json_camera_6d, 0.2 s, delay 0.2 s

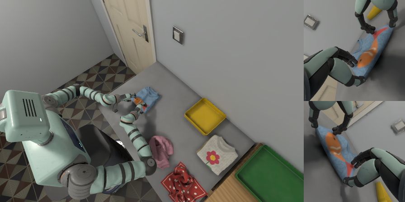R -62 60 1051, 41 15 90, 34 -94 1, 37, tips 12 14 104, 18 64 105, 3 64 105. L -149 -15 1103, 40 16 90, -81 53 27, 37, tips 12 -15 104, 18 -64 105, 3 -65 105. Base. Camera 983, -11 -47 -88
{"right": {"position": [-0.062, 0.060, 1.051], "rotation": [-0.845, -0.306, 0.437, 0.343, -0.939, 0.005], "gripper": 0.037, "thumb": [0.012, 0.014, 0.104], "index": [0.018, 0.064, 0.105], "middle": [0.003, 0.064, 0.105]}, "left": {"position": [-0.149, -0.015, 1.103], "rotation": [0.433, 0.836, -0.338, -0.808, 0.526, 0.266], "gripper": 0.037, "thumb": [0.012, -0.015, 0.104], "index": [0.018, -0.064, 0.105], "middle": [0.003, -0.065, 0.105]}, "base": [0.000, 0.000, 0.000]}

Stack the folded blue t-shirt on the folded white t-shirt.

{"right": {"position": [-0.057, 0.066, 1.067], "rotation": [-0.846, -0.306, 0.436, 0.343, -0.939, 0.006], "gripper": 0.038, "thumb": [0.013, 0.015, 0.104], "index": [0.018, 0.064, 0.105], "middle": [0.003, 0.064, 0.105]}, "left": {"position": [-0.145, -0.011, 1.119], "rotation": [0.431, 0.838, -0.335, -0.808, 0.524, 0.270], "gripper": 0.037, "thumb": [0.012, -0.015, 0.104], "index": [0.018, -0.064, 0.105], "middle": [0.003, -0.064, 0.105]}, "base": [0.000, 0.000, 0.000]}
